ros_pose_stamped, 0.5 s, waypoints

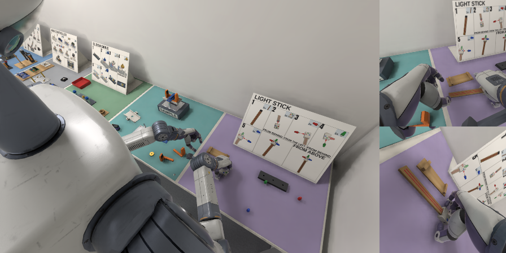R 465 -122 -1, 3 -37 -93, 100 1 3, 30, tips 15 16 107, 16 77 108, 6 44 70, -10 41 62, -22 39 55. L 464 44 85, 8 -56 -83, -99 -14 0, 28, tips 15 -17 124, 15 -77 126, 6 -44 74, -10 -40 66, -21 -38 60. Base. Camera 83 -269 810, 48 45 -76, 64 -76 -5
right_pose: {position: {x: 0.4649, y: -0.1220, z: -0.0014}, orientation: {x: 0.694, y: 0.695, z: -0.124, w: 0.144}}
right_gripper: {position: 0.0299}
right_thumb: {thumb_x: 0.0147, thumb_y: 0.0157, thumb_z: 0.1069}
right_index: {index_x: 0.0162, index_y: 0.0770, index_z: 0.1076}
right_middle: {middle_x: 0.0065, middle_y: 0.0442, middle_z: 0.0703}
right_ring: {ring_x: -0.0096, ring_y: 0.0407, ring_z: 0.0622}
right_little: {little_x: -0.0217, little_y: 0.0391, little_z: 0.0554}
left_pose: {position: {x: 0.4641, y: 0.0442, z: 0.0847}, orientation: {x: 0.720, y: -0.629, z: 0.221, w: 0.193}}
left_gripper: {position: 0.0278}
left_thumb: {thumb_x: 0.0149, thumb_y: -0.0174, thumb_z: 0.1242}
left_index: {index_x: 0.0154, index_y: -0.0768, index_z: 0.1257}
left_middle: {middle_x: 0.0062, middle_y: -0.0437, middle_z: 0.0743}
left_ring: {ring_x: -0.0098, ring_y: -0.0398, ring_z: 0.0662}
left_little: {little_x: -0.0210, little_y: -0.0385, little_z: 0.0595}
base: {forward: 0.0000, left: 0.0000, turn_left: 0.000}

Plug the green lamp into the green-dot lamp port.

right_pose: {position: {x: 0.4648, y: -0.1244, z: 0.0045}, orientation: {x: 0.692, y: 0.696, z: -0.125, w: 0.147}}
right_gripper: {position: 0.0273}
right_thumb: {thumb_x: 0.0157, thumb_y: 0.0158, thumb_z: 0.1059}
right_index: {index_x: 0.0162, index_y: 0.0746, index_z: 0.1075}
right_middle: {middle_x: 0.0065, middle_y: 0.0438, middle_z: 0.0735}
right_ring: {ring_x: -0.0096, ring_y: 0.0404, ring_z: 0.0663}
right_little: {little_x: -0.0207, little_y: 0.0391, little_z: 0.0594}
left_pose: {position: {x: 0.4640, y: 0.0422, z: 0.0847}, orientation: {x: 0.720, y: -0.629, z: 0.221, w: 0.193}}
left_gripper: {position: 0.0275}
left_thumb: {thumb_x: 0.0147, thumb_y: -0.0170, thumb_z: 0.1244}
left_index: {index_x: 0.0154, index_y: -0.0765, index_z: 0.1257}
left_middle: {middle_x: 0.0063, middle_y: -0.0437, middle_z: 0.0744}
left_ring: {ring_x: -0.0099, ring_y: -0.0399, ring_z: 0.0664}
left_little: {little_x: -0.0206, little_y: -0.0385, little_z: 0.0595}
